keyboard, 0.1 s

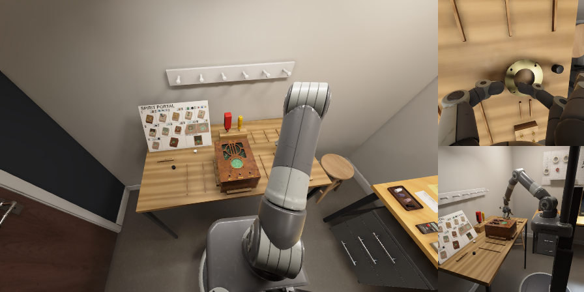R 445 781 636, 14 98 13, 99 -14 -3, 24, tips 0 -25 158, 30 125 157, 0 23 160, -30 125 157. Base. Head -5 50. Camera 823, 0 77 64, 100 0 0

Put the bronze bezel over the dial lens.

> f5
